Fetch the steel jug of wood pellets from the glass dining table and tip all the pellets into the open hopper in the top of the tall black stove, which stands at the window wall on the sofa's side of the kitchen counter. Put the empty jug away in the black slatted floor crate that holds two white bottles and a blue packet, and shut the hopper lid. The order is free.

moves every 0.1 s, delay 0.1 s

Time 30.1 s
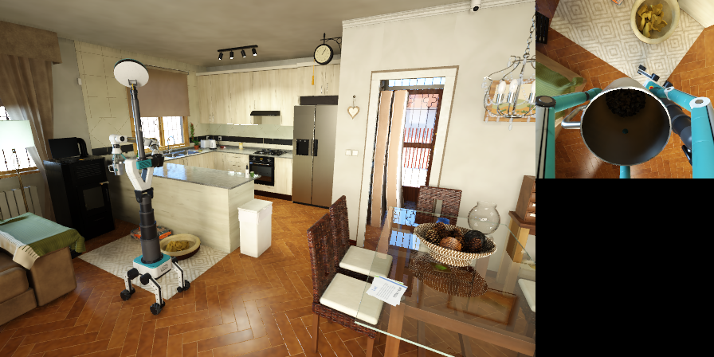C514 R142632874500600500590500455087t500452699i542526699m456527699e200580945

Rt499531495
Rt499531495
Rt499531495 B503500499
Rt499531495 B508499498
Rt499531495 B514499497
Rt499531495 B519498496
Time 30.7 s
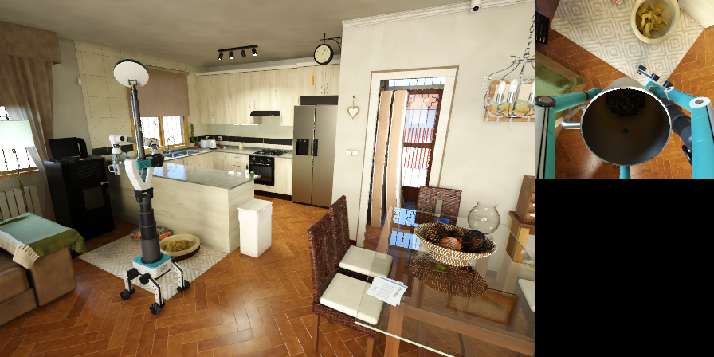C514 R142632875500600500589500455087t500452699i542526699m456527699e199580945

Rt499531495 B525498494
Rt499531495 B532497493
Rt499531495 B538497491
Rt499531495 B542496490
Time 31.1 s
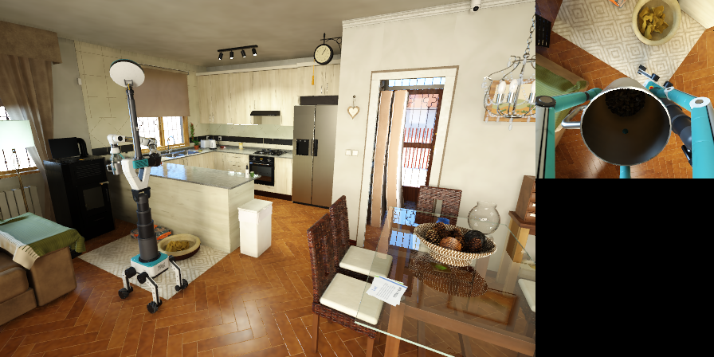C514 R133632881500600500589500454087t500452699i542526699m456527699e194580951

Rt499531495 B546494489
Rt499531495 B550493488
Rt499531495 B554494487
Rt499531495 B558494486
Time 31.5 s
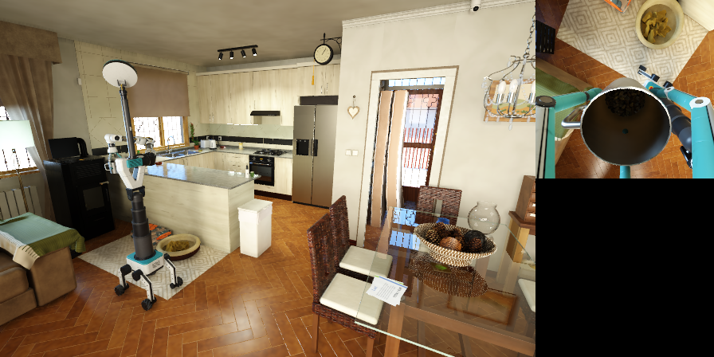C514 R118632897500600500587500451087t500452699i542526699m456527699e182580967

Rt499531495 B562494485
Rt499531495 B566493484
Rt499531495 B569493483
Rt499531495 B571493483
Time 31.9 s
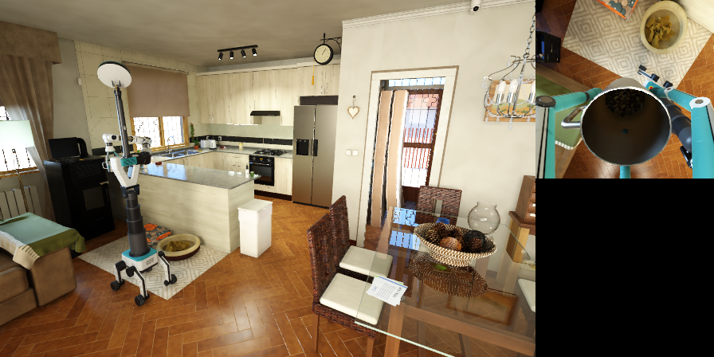C514 R103632913500600500585500448087t500452699i542526699m456527699e170580979

Rt499531495 B574492483
Rt499531495 B576492482
Rt499531495 B577491481
Rt499531495i460479489 B578491481
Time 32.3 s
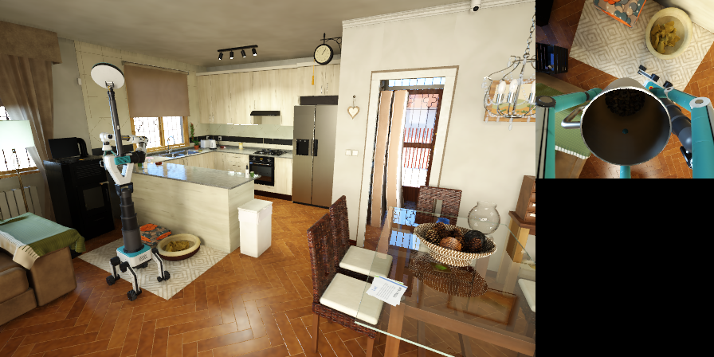C514 R082632935500600500582500443087t500452699i542526699m456527699e153580998

Rt499531495 B579491481
Rt499531495 B579492481
Rt499531495 B578492482
Rt499531495 B578492482
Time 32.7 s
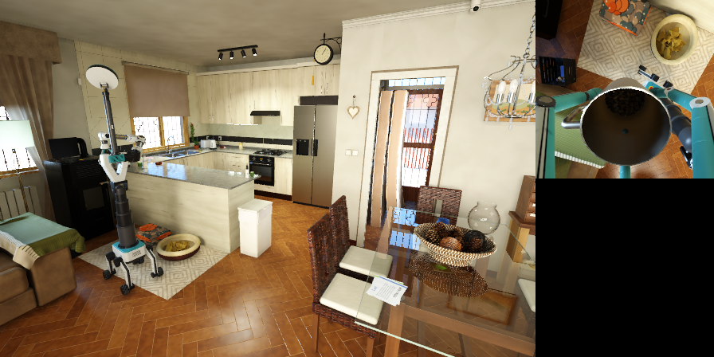C514 R062632961500600500579500439087t500452699i542526699m456527699e136580999

Rt499531495 B576492482
Rt499531495 B575492482
Rt499531495 B573492482
Rt499531495 B570492483
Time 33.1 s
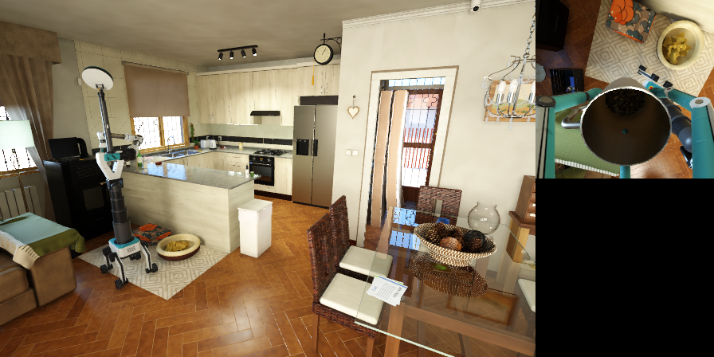C514 R041632989500600500576500435087t500452699i542526699m456527699e115580999

Rt499531495 B567490481
Rt499531495i460480489 B564491483
Rt499531495 B561493486
Rt499531495 B557495488
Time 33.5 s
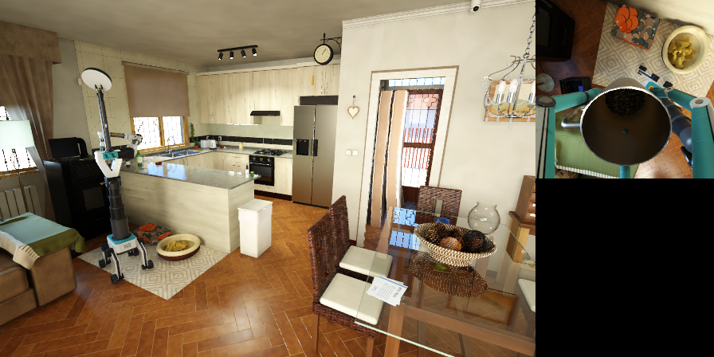C514 R030632999500600500573500431087t500452699i542526699m456527699e106580999

Rt499531495 B553496489
Rt499531495 B548497489
Rt499531495 B543497490
Rt499531495 B538497491
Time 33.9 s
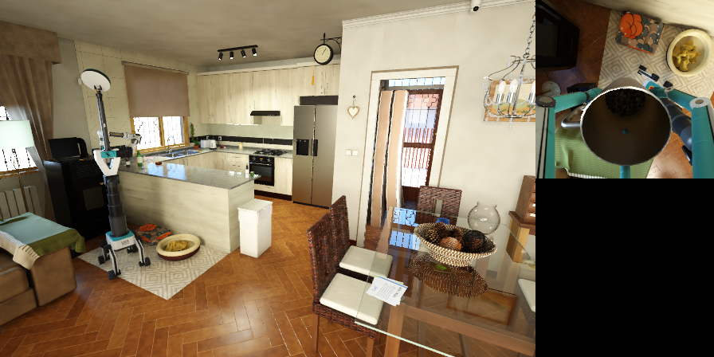C514 R017632999500600500570500429087t500452699i542526699m456527699e094580999

Rt499531495 B533496492
Rt499531495 B527496493
Rt499531495 B522497495
Rt499531495 B516499496
